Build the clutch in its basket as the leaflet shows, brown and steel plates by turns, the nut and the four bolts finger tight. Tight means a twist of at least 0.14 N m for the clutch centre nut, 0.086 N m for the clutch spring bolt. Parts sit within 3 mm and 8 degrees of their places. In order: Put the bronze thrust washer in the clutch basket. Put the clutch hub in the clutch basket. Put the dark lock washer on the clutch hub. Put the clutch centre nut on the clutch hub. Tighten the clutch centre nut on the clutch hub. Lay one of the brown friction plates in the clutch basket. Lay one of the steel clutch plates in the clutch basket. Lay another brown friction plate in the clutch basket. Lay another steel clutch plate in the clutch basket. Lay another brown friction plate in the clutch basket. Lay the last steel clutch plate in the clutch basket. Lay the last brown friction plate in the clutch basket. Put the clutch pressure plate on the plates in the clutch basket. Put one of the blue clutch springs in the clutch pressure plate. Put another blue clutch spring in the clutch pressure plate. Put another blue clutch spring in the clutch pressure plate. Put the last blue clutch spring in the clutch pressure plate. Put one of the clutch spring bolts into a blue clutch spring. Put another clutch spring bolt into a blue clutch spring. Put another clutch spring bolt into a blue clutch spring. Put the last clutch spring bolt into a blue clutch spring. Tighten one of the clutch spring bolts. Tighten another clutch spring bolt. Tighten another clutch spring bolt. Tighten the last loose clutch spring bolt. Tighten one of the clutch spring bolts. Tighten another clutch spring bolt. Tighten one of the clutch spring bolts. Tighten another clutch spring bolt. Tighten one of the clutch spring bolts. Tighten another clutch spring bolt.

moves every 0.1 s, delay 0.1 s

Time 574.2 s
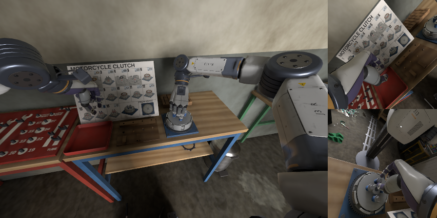C541 R520594348499600499505499400010t515529625i515564625m507544574r490540566l479539560e575534324 L437570331500600500492500400011t515472624i515434626m507457574r490460566l478461559e369532255

R500500500501443500500e467473498
R501499499501443500500e476473495
R501499499501444499500e483473492
R502500500501443499500e492475491
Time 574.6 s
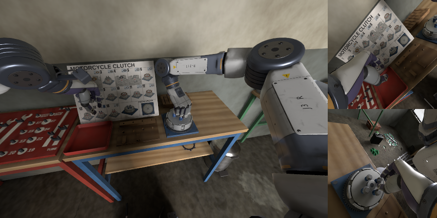C541 R520594348499600499569500428010t515529625i515564625m507544574r490540566l479539560e566526323 L437569331500600500492500400011t515472624i515434626m507457574r490460566l478461559e369532256

R501500501501443500500
R501500500500444500500
R501500500500443500500e520488490
R501499501500444500500
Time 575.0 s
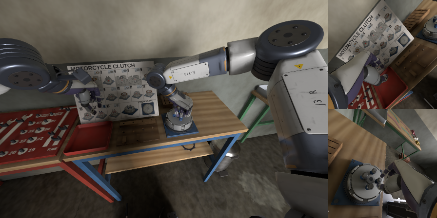C541 R521594348500600499599501512010t515529625i515564625m507544574r490540566l479539560e569518319 L437570331500600500492500400011t515472624i515434626m507457574r490460566l478461559e369532255

R500499501500444501500
R500500500500443501500
R500500500501444501500
R500500500501443501500
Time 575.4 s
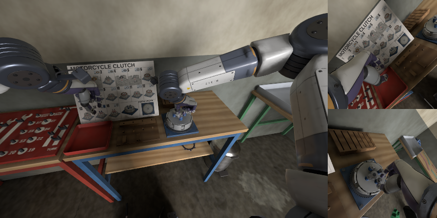C541 R521594349500600499558501581010t515529625i515564625m507544574r490540566l479539560e586517314 L437569331500600500492500400011t515472624i515434626m507457574r490460566l478461559e369532255

R500500501500444501500
R500500501500444501500
R501500501500448501500e544520477
R501500501500452501500
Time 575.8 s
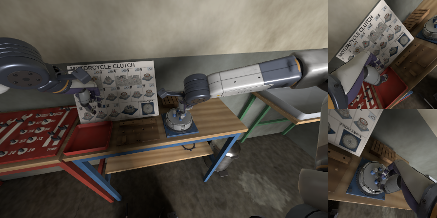C541 R521594349500600499491501600010t515529625i515564625m507544574r490540566l479539560e602523307 L437569331500600500492500400011t515472624i515434626m507457574r490460566l478461559e369532255

R500500501500458502500
R499501501500463502500
R500500502500474502500
R501500502500487501500e504503497
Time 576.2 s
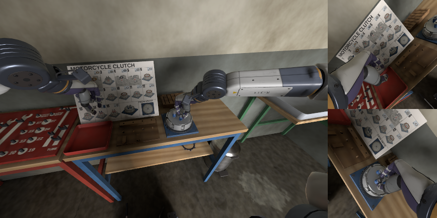C541 R520594349500600499433501575010t515529625i515564625m507544574r490540566l479539560e613530301 L437569331500600500492500400011t515472624i515434626m507457574r490460566l478461559e369532256

hold
hold
hold
Rt500507499i500497500
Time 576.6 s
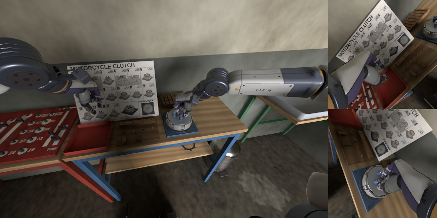C541 R521594349500600500425500566010t515529625i515564625m507544574r490540566l479539560e614530300 L437569331500600500492500400011t515472624i515434626m507457574r490460566l478461559e369532256

Ri500496500
hold
Rt501500500i500496500
R499500500i500498500
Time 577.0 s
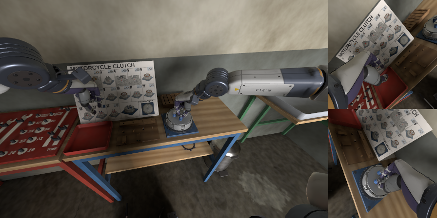C541 R521594349500600499425500567004t514534625i515561625m507544574r490540566l479539560e614530300 L437569331500600500492500400011t515472624i515434626m507457574r490460566l478461559e369532256

Rt501506499i501496499l500500499
Rt501509497i501495498m500500497r500500498l500500498
Rt501510497i501494498r500500497l501500497
Rm500500497
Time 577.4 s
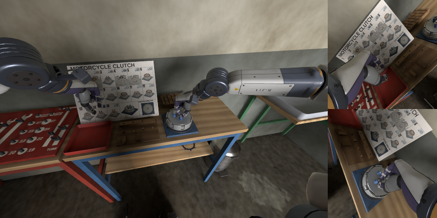C541 R521594349500600499425500567002t515534624i516559625m507544573r490540565l478539558e614530300 L437569331500600500492500400011t515472624i515434626m507457574r490460566l478461559e369532256

Ri501493498m500500497r500500497l501501497
Rt501510498i501492498m500500497r500500497
Rt501511497i501491497m500500497l500500498
R500500500500501500500t501512496m500500497r500501497l500500498
R500501500500512500500t502514495i502489496m500500497
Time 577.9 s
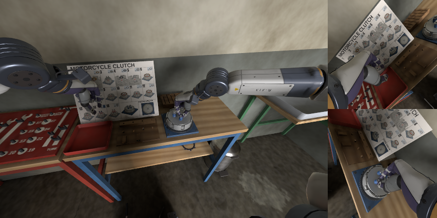C541 R521594349499600499425500567001t515535625i516558625m507544569r490540561l479540555e614530300 L437569331500600500492500400011t515472624i515434626m507457574r490460566l478461559e369532256

R500501500500524499500t502515495i502488496m500500497r500501498l500501498
R500501500500532499500m500500497r500501498l500501498
R500501500500534500500
R500501500500534500500e478485512
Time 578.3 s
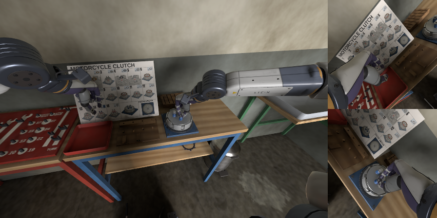C541 R521594349500600499447500585000t514535624i516557625m507544565r490541558l479541553e611528302 L437569331500600500492500400011t515472624i515434626m507457574r490460566l478461559e369532256

R500501500500534499500m500501498r499501498l500501499
R500501500500534499500
R500501500500534499500
R500501500499533500500
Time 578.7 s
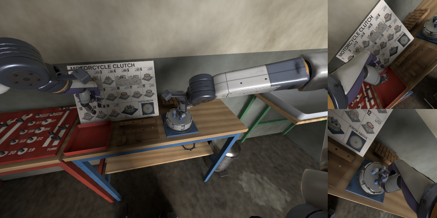C541 R521594349500600500500500600001t514535624i516557625m507545563r490542556l478542551e599521309 L437569331500600500492500400011t515472624i515434626m507457574r490460566l478461559e369532256

R500501500499533500500e467487513
R500501500500526499500
R500501500500517499500
R500501500499512500500
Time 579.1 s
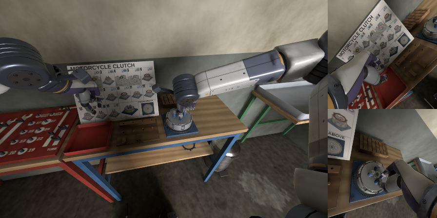C541 R521594349500600500537500593001t513535624i516557625m507545562r490542556l478542551e589517312 L437569331500600500492500400011t515472624i515434626m507457574r490460566l478461559e369532256

R501501500499511500500t506515496r500501500
R500501500500511500500
R500501499500511500500
R500501500500511500500
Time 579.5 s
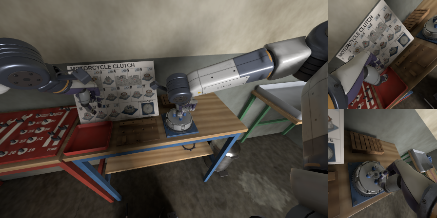C541 R521594349500600500553500585001t513535624i516557625m507545562r490543556l478542551e585517314 L437569331500600500492500400011t515472624i515434626m507457574r490460566l478461559e369532256

R500501500499511500500
R500501500499511500500
R500501500500511500500
R500501500500511500500
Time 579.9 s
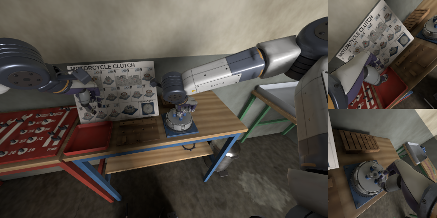C541 R521594349500600500567500574001t513536625i516557625m507545562r490543556l478542551e580517316 L437569331500600500492500400011t515472624i515434626m507457574r490460566l478461559e369532256

R500501500499512500500
R500501500499520500500
R500501500500527500500
R499501500500524499500
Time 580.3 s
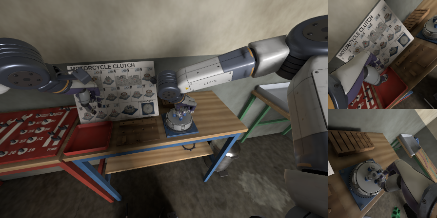C541 R521594349500600499580501560001t513535625i516557625m507545562r490543556l478542551e576517317 L437569331500600500492500400011t515472624i515434626m507457574r490460566l478461559e369532256

R500501500500517500500t507515495
R500500500500494501500
hold
hold
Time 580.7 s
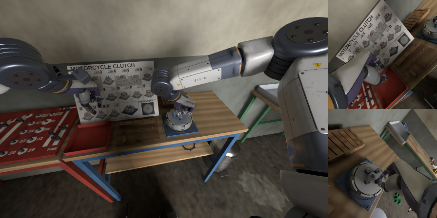C541 R521594349500600500588500548001t514536625i516557625m507545562r490543556l478542551e574518318 L437569331500600500492500400011t515472624i515434626m507457574r490460566l478461559e369532255

hold
hold
Rt504509497i501493498
Rt501501500i500499500
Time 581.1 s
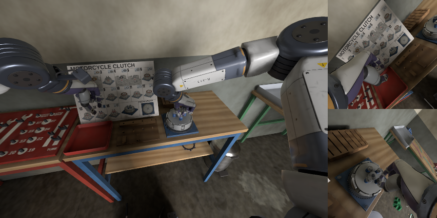C541 R521594349499600500587501549001t514535625i516558625m507545562r490543556l478542551e574518318 L437569331500600500492500400011t515472624i515434626m507457574r490460566l478461559e369532256

Rt500498500i500502500
Rt500496500i499504500
Rt501493500i500506500m500500502r500499501l500499501
Ri499507500m500497504r500498504l500500503
Rt501497500i499503500m500497506r500499504l501498505
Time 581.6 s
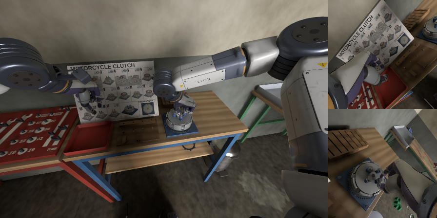C541 R521594349499600500587501549010t514529625i516564625m507545564r490542558l478541552e574518318 L437569331500600500492500400011t515472624i515434626m507457574r490460566l478461559e369532255

Rm499499504r500498504l500499503
Rm499500503r500499505l501498505
Rt500501500i500499500m500500502r500499505
R501498500m500500502r500500504l501499503
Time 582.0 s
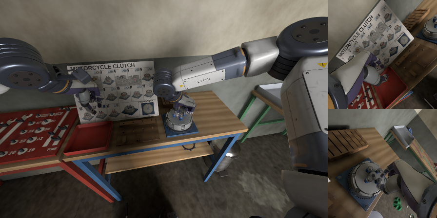C541 R521594349499600500587501549010t515528625i515565625m506543568r490540563l478539557e574518318 L437569331500600500492500400011t515472624i515434626m507457574r490460566l478461559e369532255

R501494500m500500502l500500502
R500491500m500500502
R500490500m500500502
R500491500500498498500m500500502
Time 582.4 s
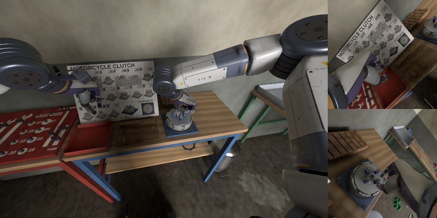C541 R521591349499600500587501549009t515529625i515565625m507542571r490540566l478539560e575517317 L437569331500600500492500400011t515472624i515434626m507457574r490460566l478461559e369532255

R500495501500492495500m500500502
R500499503500485491500m500500502
R500501504499476486500m500501502
R500501504499471482500e489490497
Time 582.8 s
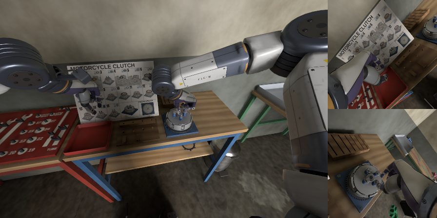C541 R521589350512599500574491566009t515529625i515564625m507542573r490540566l478539560e573515317 L437569331500600500492500400011t515472624i515434626m507457574r490460566l478461559e369532255

R500501503499469481500
R500501503499468481500
R501502503499468482500
R502502503500468482500
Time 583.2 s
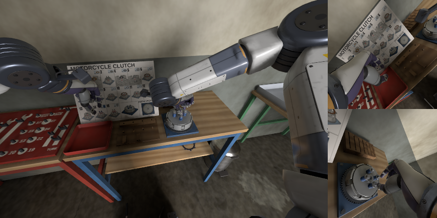C541 R522589351534594508539478590009t515529625i515564625m507543574r490540566l478539560e570512316 L437569331500600500492500400011t515472624i515434626m507457574r490460566l478461559e369532256

R502502503500469482500
R502502502499469481500
R502502502499469481500e515500497
R503502502499468482500e524507498
